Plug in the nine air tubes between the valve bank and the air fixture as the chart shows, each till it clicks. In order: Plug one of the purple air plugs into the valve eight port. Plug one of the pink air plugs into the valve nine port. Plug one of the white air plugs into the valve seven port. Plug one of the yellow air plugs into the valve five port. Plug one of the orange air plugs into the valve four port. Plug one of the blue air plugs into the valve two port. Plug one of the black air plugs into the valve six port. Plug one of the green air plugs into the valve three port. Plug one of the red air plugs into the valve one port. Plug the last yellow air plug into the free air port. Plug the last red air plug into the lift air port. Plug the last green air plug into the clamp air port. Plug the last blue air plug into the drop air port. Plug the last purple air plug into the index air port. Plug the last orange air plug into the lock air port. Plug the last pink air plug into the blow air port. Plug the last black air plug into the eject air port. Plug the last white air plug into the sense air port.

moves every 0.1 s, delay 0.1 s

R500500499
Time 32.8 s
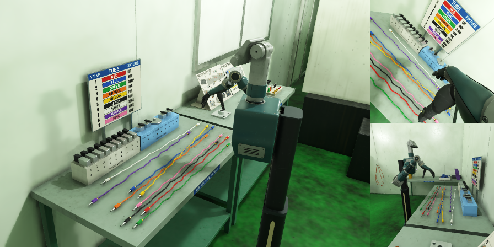C524 R548667677500600500405500531096t515488623i521606624m504606625r487607622l472604602e627675656

B500500502
B499499509
B498498518
B498496528
B497495536
B497494545
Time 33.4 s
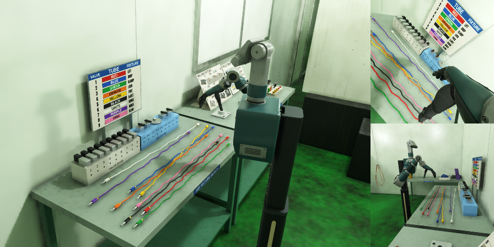C524 R543667676500600500404500526096t515488623i521606624m504606625r487607622l472604602e623675658

B496494552
R500499498 B496493559
B495492565
B494491571
B494491576
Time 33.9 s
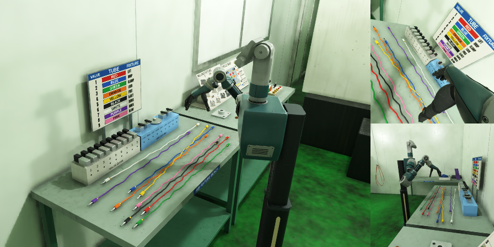C524 R523667668500600500400500507096t515488623i521606624m504606625r487607622l472604602e604675666

B494490580
B494489582
B494489584
B494490585
B494490585
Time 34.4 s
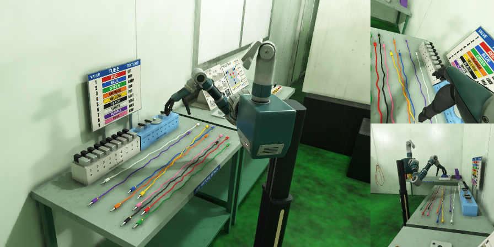C524 R497667649500600500402500478096t515488623i521606624m504606625r487607622l472604602e576675671

B493489584
B493489582
B494490578
B495491574
B495492569
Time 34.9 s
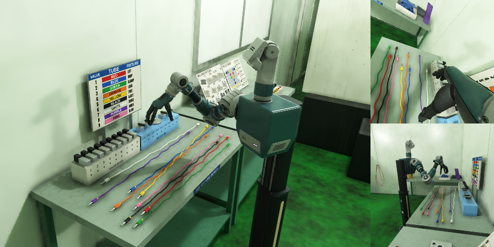C524 R477667622500600500414500450096t515488623i521606624m504606625r487607622l472604602e546675666

B495492564
B496493556
B496494549
B497495541
B497496533
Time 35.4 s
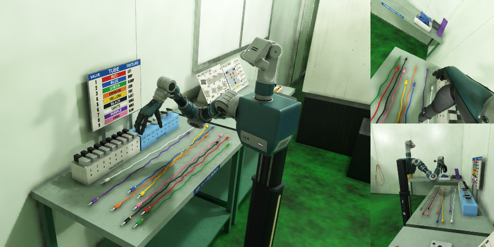C524 R468667599500600500427500432096t515488623i521606624m504606625r487607622l472604602e525675657

B498497524
B498498516
B499499508
B500498512
B501496527
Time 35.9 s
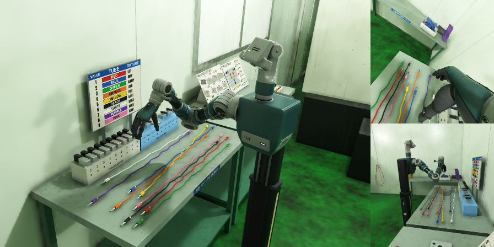C524 R466667590500600500433500426096t515488623i521606624m504606625r487607622l472604602e518675653

B501493546
B502491556
B502490557
B501492548
B500495532
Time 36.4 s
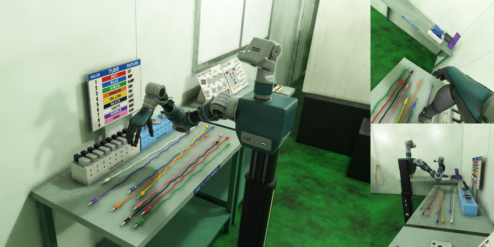C524 R462667572500600500445500417096t515488623i521606624m504606625r487607622l472604602e504675642

hold
hold
hold
hold
hold
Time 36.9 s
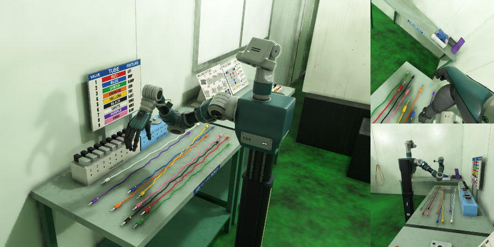C524 R462667566500600500450500414096t515488623i521606624m504606625r487607622l472604602e499675638

hold
hold
hold
R501501500
R501506500e501507500
R501514500e501516500
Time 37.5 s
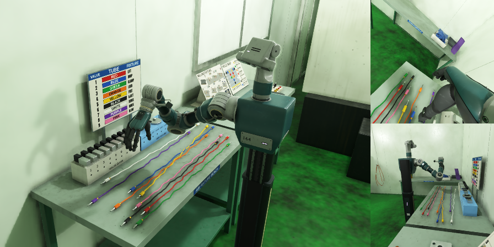C524 R461668566500600500450500414096t515488623i521606624m504606625r487607622l472604602e500675638

R502522499e502522500
R501525499e503524501
R501524500e502523501
R501518500e499521500
R502510500e496514499
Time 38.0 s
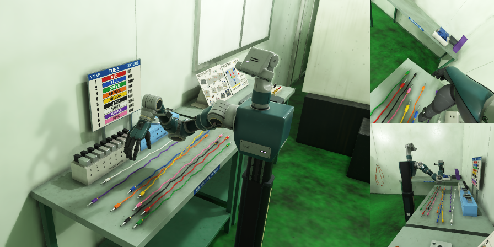C524 R461680566500600500450501414096t515488623i521606624m504606625r487607622l472604602e500685638

hold
R501500499
hold
hold
hold
Rm500498500
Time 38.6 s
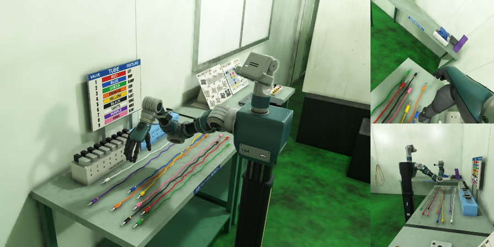C524 R461681566500600500450500414096t515488623i521606624m504606625r487607622l472604602e499689638

Ri498500500m500481499r500489501l500498501
Ri496500500m500456485r500458494l502476507
Ri495500500m502445462r502437467l506446496
Rm502460457r503450448l507439468
Ri498500500m502483469l505462455
Rl501489465
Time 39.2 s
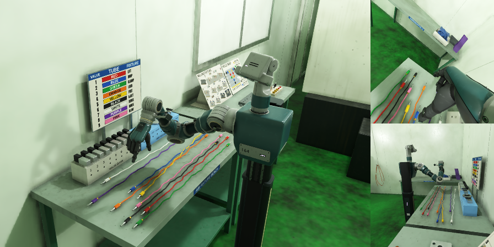C524 R461681566500600500450500414073t515488623i516605624m505548591r489543590l477549597e499689638

Rm500499494l500500486
Rm500500496r500501495l501500495
Rl501501497
R501500498500499501500l500501497
R499500496500499502500r500500499l500501499
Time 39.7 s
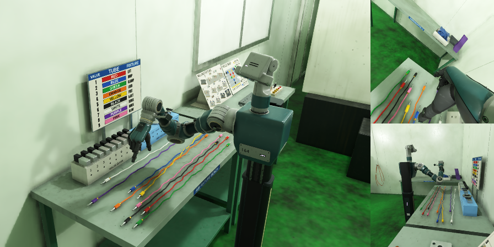C524 R461681566500600500450500414072t515488623i515606624m506544575r490540567l479538561e499689638

R497501494500498504500
R496502491501497505500
R495503488501496507500
R493503486501494509500
R493504484501493510500
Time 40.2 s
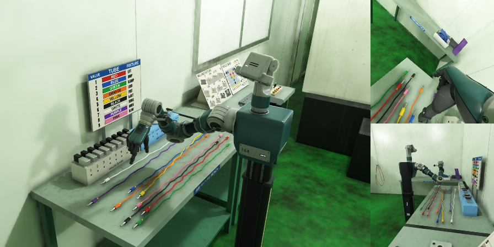C524 R459682562493600501454498411072t515488623i515606624m506544575r490540566l479539560e498688637

R492505481501492512500
R492506479502491514500
R491506477502490516500
R492506475502489517500
R493506473503487519500
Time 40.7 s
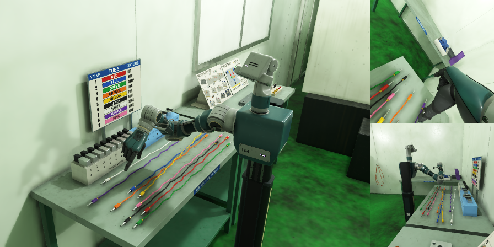C524 R453685552470595502469493405072t515488623i515606624m506544575r490540566l479539560e495685637

R495506470503485521500
R497507468503483522500
R499507468504481524500
R500508468505480527500
R497509472508481529500
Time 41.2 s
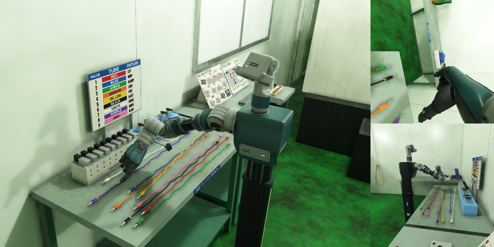C524 R448688536438578496500494400072t515488623i515606624m506544575r490540566l479539560e491681635

R491509480511484530500
R484508490514489530500
R478506498516493530500
R473503503517495530500e491481499
R471500505519496531500e490478499
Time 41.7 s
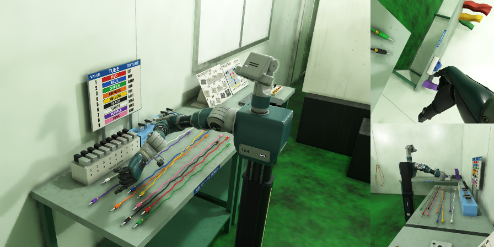C524 R440691528408538490521524405072t515488623i515606624m506544575r490540566l479539560e486674634

R473497504520496532500e489477497
R476493502520495533500e489477496
R480491500521493534500e489476494
R485490497522492535500e490478495
R491490494523490536500e490478492
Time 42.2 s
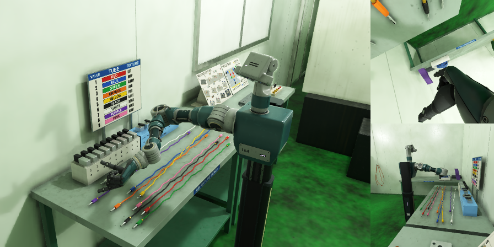C524 R426687529402486485502565424072t515488623i515606624m506544575r490540566l479539560e479661632

R496491490523488536500e490477491
R502493487524486537500e490476489
R508495485524485538500
R514499483525483538500
R518501483525481538500
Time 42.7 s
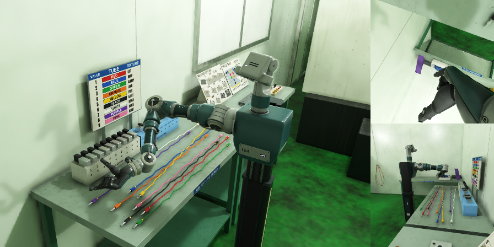C524 R425682523434444449466582454072t515488623i515606624m506544575r490540566l479539560e473648626

R521504484524480539500e494484489
R522505486524480541500
R522507489524479543500
R523509492525477545500e496474484
R525514494528475544500e499475490
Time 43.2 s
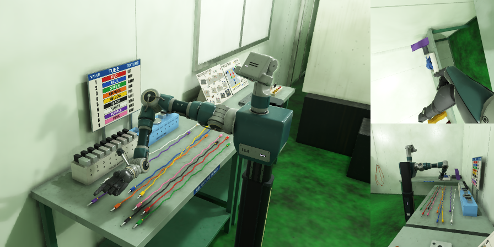C524 R437685513501454411426559468072t515488623i515606624m506544575r490540566l479539560e469636618

R525518497530478536500e502477496
R521521500530484524500e504481502
R516521503529489514500e505485505
R510521507528494509500e505489506
R504520511527497507500e505490507
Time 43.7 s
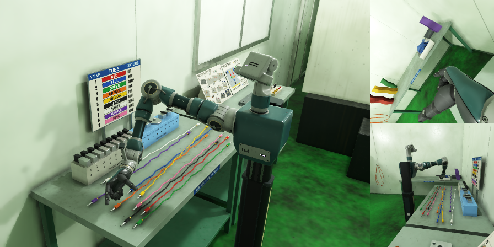C524 R450698511545516412414534462072t515488623i515606624m506544575r490540566l479539560e470625617

R500518516527500507500e505490506
R496515520526502508500e505491506
R493511524525503509500e506489507
R489508527523505510500
R487505529522506510500
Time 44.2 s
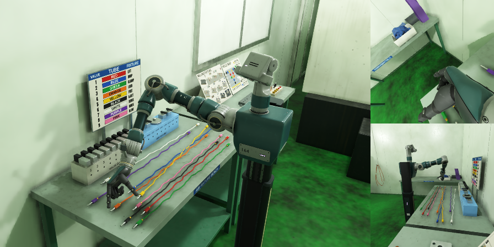C524 R448708520541560431410537478072t515488623i515606624m506544575r490540566l479539560e474621622

R485501531522507511500e505493505
R483497531521508511500e505495507
R483493531519509511500e505498509
R483491531517510510500e505498509
R484490528515510510500e503501506
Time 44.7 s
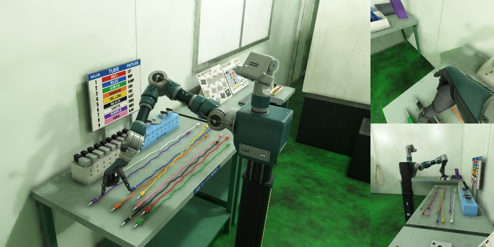C524 R438709537520587456403523503072t515488623i515606624m506544575r490540566l479539560e477617625

R487489523513511508500e501504504
R490490518511511506500e499507502
R493491513510512505500
R495494509508512503500
R498495506506511502500
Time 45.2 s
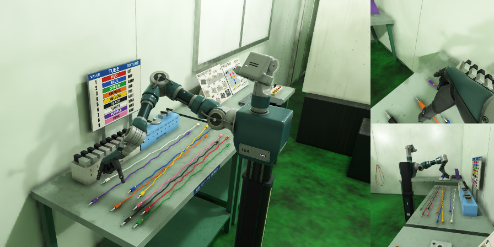C524 R430704549500597475403507525072t515488623i515606624m506544575r490540566l479539560e477619627

R500496505505511501500
R502496505505511500500
R502497506504510499500
R502497506504509499500e496509496
R503497505504508500500
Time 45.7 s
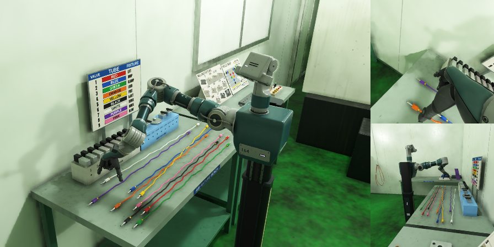C524 R429703553495599485410502544072t515488623i515606624m506544575r490540566l479539560e474626626

R503497505503507500500
R503497505502506499500
R503498505502505499500
R503498504502504500500
R503498503502504500500
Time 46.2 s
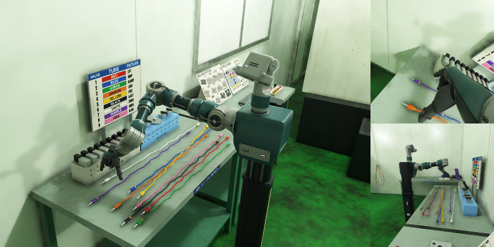C524 R430701556495599491417501555072t515488623i515606624m506544575r490540566l479539560e473630624

hold
R502499501
hold
hold
hold
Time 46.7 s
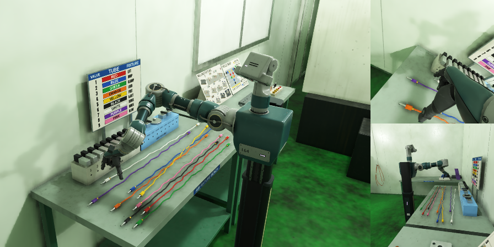C524 R430701557495600493419500558072t515488623i515606624m506544575r490540566l479539560e473632624

hold
hold
R503499500
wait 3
R492500503t500503501i500497501
R483504505500498500500t500508502i500492502
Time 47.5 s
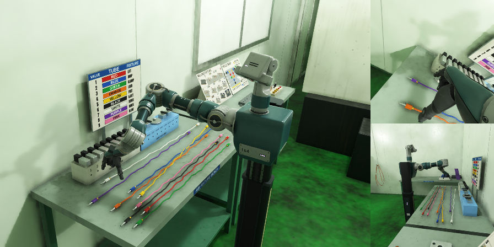C524 R431701557495600493419500558072t515488623i515606624m506544575r490540566l479539560e473631624

R480517506500497500500t500511501i500489501
R481532506500496500500t500512500i500487499
R481544506500495500500t500509498i500489494
R480549506500495501500t500509493i500488486
R481546506500495501500t500512485i500489484
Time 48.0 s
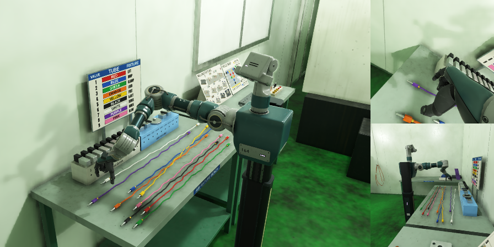C524 R421713560496600493415501553049t515502624i516588623m506544575r490540566l479539560e472637624

R484539506500496501500t501510485i501490489
R487527505500497501500t501509489i502490496
R491518503500498501500t501511495i501490499
R495508502t501510498i501495500
Rt500505500i500496500
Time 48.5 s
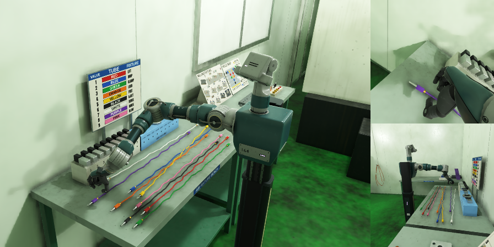C524 R412731563496600493412500548023t517519607i517570608m506544575r490540566l479539560e472651624

Ri500499500
R502499500t500500499i501494498m500500498r500500499l500500499
Rt500499500i500499500m500500499r500499500
Rt500502499i500499499r500499500
R501501499t501508498i501494498m500500499r500500498l500500499
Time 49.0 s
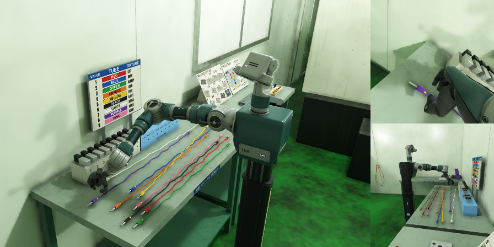C524 R412732563496600493412500547015t517524606i518565607m506544573r490540566l479539559e472652624

R500506498t500502500i500499500m500500501r500501500l500500501
R498513496t501504499i501496499m500500499r500501499l500500499
R497519495499501500500t500499501i499504501m500500501r500500501l500500501
R497522495i499503501m500500501
R498519497500501501500t500498501
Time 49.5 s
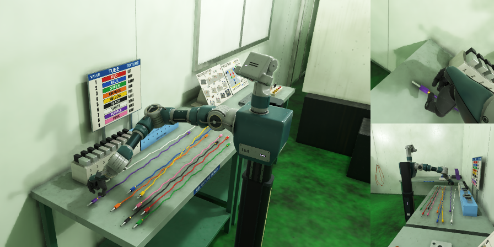C524 R411737561496600492412500548008t518530606i518562606m506543573r490540565l479539559e473660622

R501515499
R502511500
R501508501
R501504501
hold
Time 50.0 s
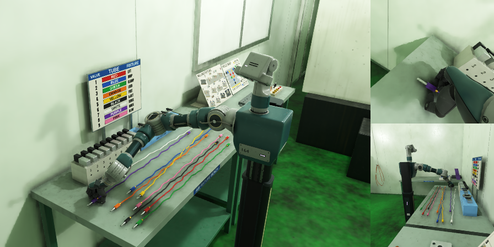C524 R410745560495600492413500549012t517528606i517566608m506543574r490540566l478539560e474667620

hold
R502499500t500503500i500497500
R502497500t500505500i501495500
R501496500
Rt500503500i501495500
Ri500495500
